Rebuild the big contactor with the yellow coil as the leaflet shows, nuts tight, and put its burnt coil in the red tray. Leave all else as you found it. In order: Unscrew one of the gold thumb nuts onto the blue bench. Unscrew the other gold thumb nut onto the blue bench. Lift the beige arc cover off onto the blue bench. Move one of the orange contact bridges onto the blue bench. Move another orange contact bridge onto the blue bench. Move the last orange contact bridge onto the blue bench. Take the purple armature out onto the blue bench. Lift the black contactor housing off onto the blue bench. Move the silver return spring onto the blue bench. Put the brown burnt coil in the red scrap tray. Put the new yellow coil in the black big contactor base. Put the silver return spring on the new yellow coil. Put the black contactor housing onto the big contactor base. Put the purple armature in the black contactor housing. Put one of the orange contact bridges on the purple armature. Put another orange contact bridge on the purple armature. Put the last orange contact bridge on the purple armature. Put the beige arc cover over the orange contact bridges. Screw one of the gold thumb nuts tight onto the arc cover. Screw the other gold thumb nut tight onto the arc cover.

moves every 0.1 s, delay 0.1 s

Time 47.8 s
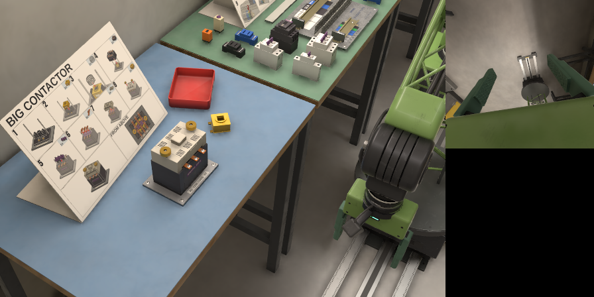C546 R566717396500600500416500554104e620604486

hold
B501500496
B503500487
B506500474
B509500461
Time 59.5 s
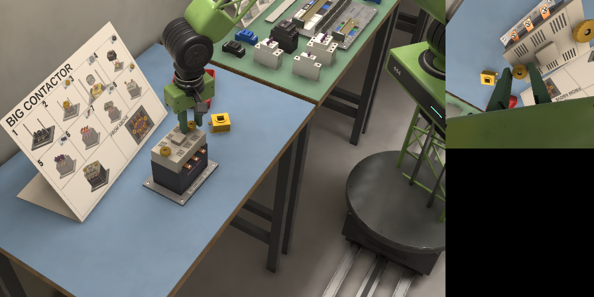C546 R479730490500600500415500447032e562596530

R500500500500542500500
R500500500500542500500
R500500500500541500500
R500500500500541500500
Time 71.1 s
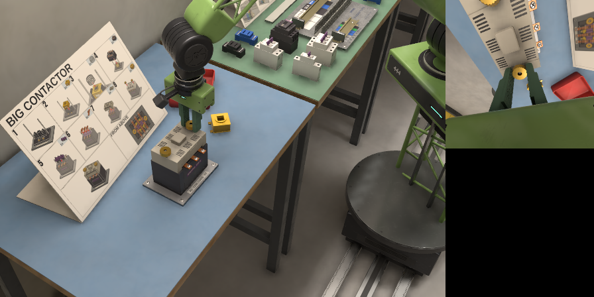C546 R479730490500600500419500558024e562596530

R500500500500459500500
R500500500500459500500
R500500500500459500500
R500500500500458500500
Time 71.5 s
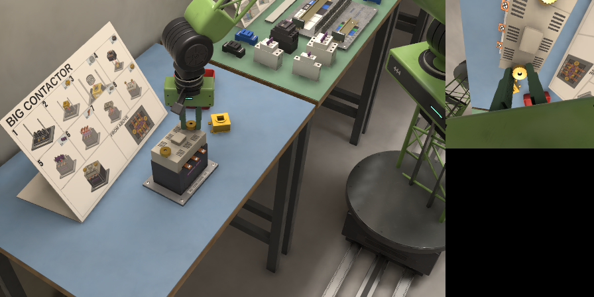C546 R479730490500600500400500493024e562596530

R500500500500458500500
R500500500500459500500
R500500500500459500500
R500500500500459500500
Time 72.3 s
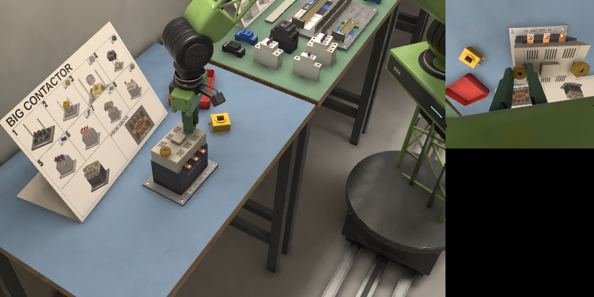C546 R479730490500600500473500404024e562596530

R500500500500474500510
R500500500500507500507
R500500500500531500500
R500500500500540500500
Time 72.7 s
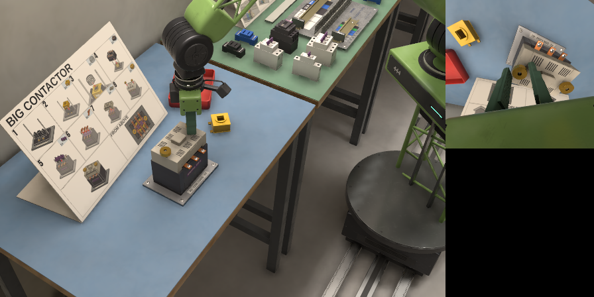C546 R479730490500600500503500400034e562596530

R500500500500542500500
R500500500500542500500
R500500500500541500500
R500500500500541500500
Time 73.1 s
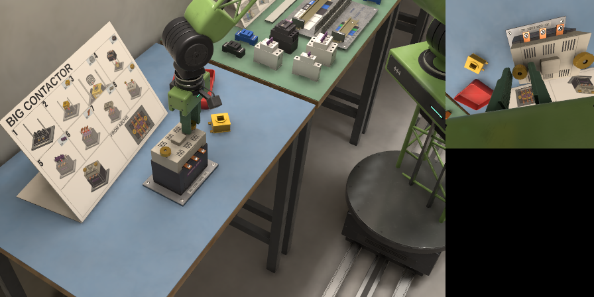C546 R479730490500600500445500416032e562596530

R500500500500541500500
R500500500500541500500
R500500500500541500500
R500500500500541500500
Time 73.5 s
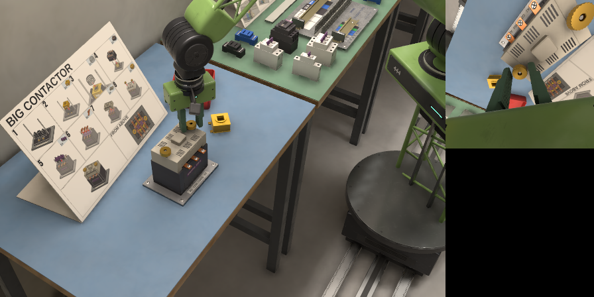C546 R479730490500600500407500463032e562596530

R500500500500541500500
R500500500500541500500
R500500500500542500500
R500500500500542500500
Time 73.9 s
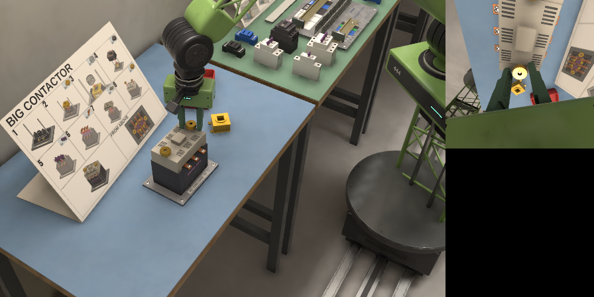C546 R479730490500600500403500524032e562596530

R500500500500541500500
R500500500500541500500
R500500500500541500500
R500500500500541500500
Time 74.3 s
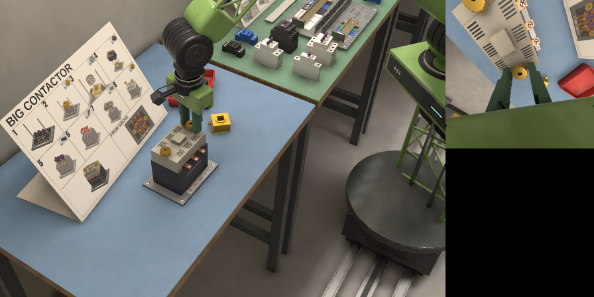C546 R479729490500600500435500576032e562596530

R500500500500541500500
R500500500500541500500
R500500500500541500500
R500500500500541500500
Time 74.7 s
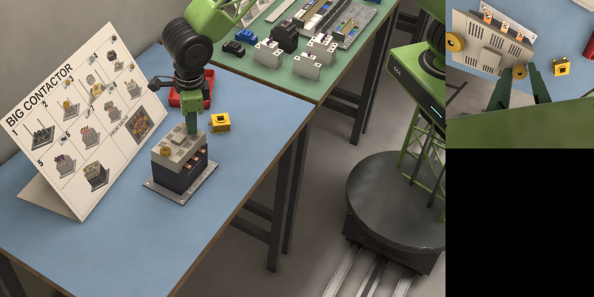C546 R479729490500600501491499600032e562596530

R500500500500541500500
R500500500500541500500
R500500500500542501500
R500500500500542501500
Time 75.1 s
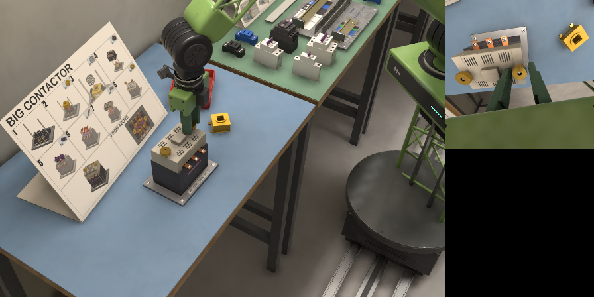C546 R479729490500600500550499587032e561596530

R500499500500541500500
R500500500500541500500
R500500500500541500500
R500500500500541500500
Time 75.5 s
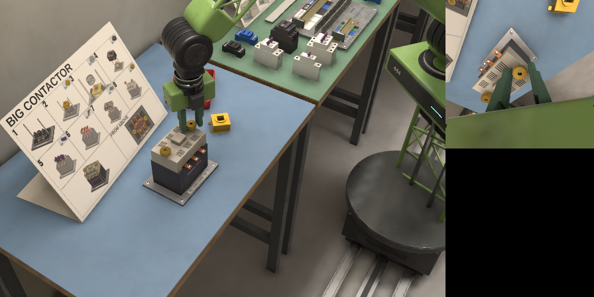C546 R479729490500600500591500541032e562596530

R499500500500541500500
R500500500500541500500
R500500500500531500500
R500500500500514500500
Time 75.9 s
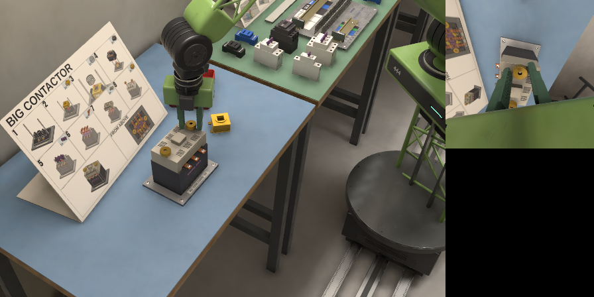C546 R479729490500600500599500489032e561596530

hold
hold
R500500500500483500484
R500500500500466500500
